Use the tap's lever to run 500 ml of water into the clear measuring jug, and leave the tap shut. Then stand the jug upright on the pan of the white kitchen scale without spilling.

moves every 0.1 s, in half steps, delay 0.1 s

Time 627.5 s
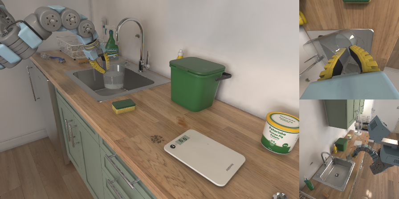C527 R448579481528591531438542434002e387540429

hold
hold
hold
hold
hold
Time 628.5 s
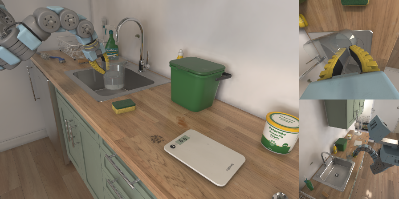C527 R448579480529591530437542435002e387540429

B500494500
B500487500
B500479500
B500472500
B500465500
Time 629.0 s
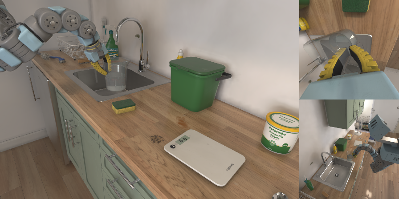C527 R454579473529591530437542435002e392540422

B500459499
B500453499
B500448500
B501443500
B501438500
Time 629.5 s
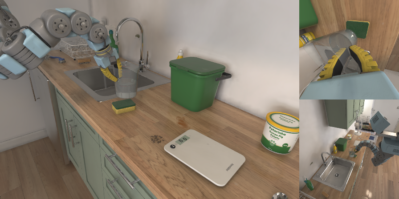C527 R470579452529591530437542435002e409540401

B500435499
B500433499
B501431500
B501429500
B500429499
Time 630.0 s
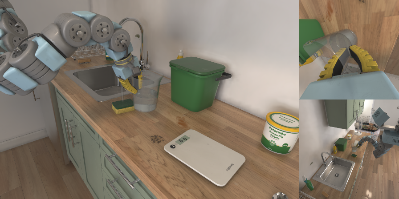C527 R494579422529591530437542435002e432540371

B500430499
B501431500
B501433500
B501435500
B501439499
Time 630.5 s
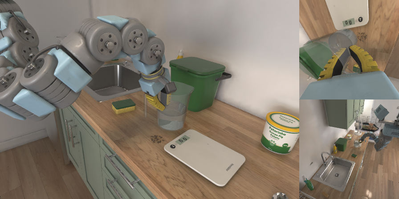C527 R517579392529591530437542435002e455540341

B500443499
B500447500
B501452500
B501459500
B500465500
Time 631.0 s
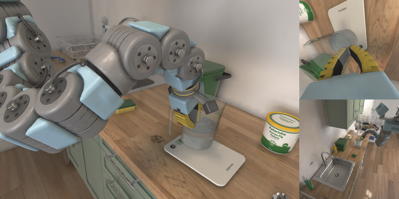C527 R535579370529591530437542435002e473540319

B500471500
R500496500502500496500 B500478500
B500485500
B500493500
hold
